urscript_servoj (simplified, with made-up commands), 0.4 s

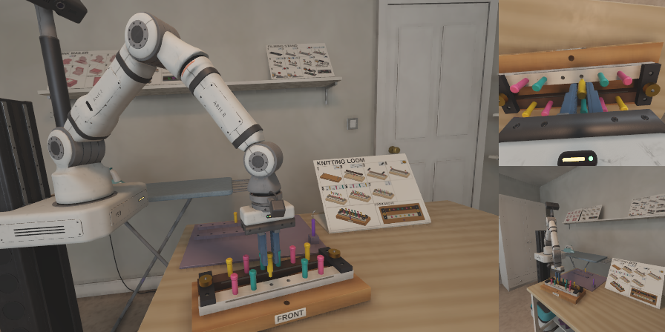R joints 23 50 94 0 36 55, 594 -226 124, 0 0 -100, -98 -22 0, 14. Torso joints 604. Base. Camera 550 -695 406, 2 99 -15, 100 -3 -6
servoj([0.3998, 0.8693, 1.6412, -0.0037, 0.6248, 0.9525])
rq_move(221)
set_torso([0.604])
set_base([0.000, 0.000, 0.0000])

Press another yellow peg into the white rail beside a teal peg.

servoj([0.3985, 0.8937, 1.6330, -0.0034, 0.6091, 0.9537])
rq_move(254)
